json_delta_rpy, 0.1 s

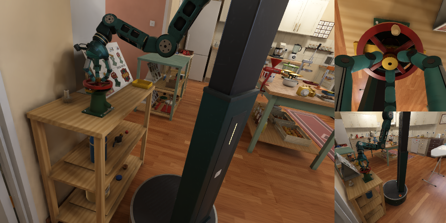R 385 296 169, 0 0 -100, 20 -98 0, 31, tips 0 -24 150, 20 12 152, -20 12 151. Base. Camera -400 632 438, 62 -66 -43, -67 -73 15

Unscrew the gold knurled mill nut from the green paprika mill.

{"arm": {"rotation": {"roll": 0.0, "pitch": 0.1, "yaw": -10.8}, "grip": 0.20, "thumb": {"thumb_x": 0.0, "thumb_y": -2.6, "thumb_z": 1.5}, "index": {"index_x": -2.3, "index_y": -1.0, "index_z": 0.0}, "middle": {"middle_x": 0.6, "middle_y": -0.2, "middle_z": 1.2}}}
